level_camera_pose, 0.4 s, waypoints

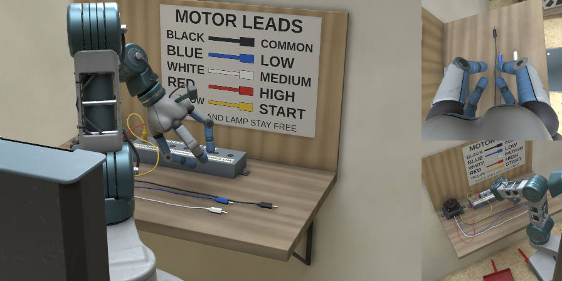R -25 610 1459, 60 80 -3, -78 57 -28, 32, tips 0 -25 157, 25 0 157, 0 25 157, -26 0 158. Camera 719, 0 37 93, 100 0 0
R494653615560580497422557472032t500500500i500500500m500500500r500500500

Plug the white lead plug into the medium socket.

R502665597571565472431556455032i501500501r499500500
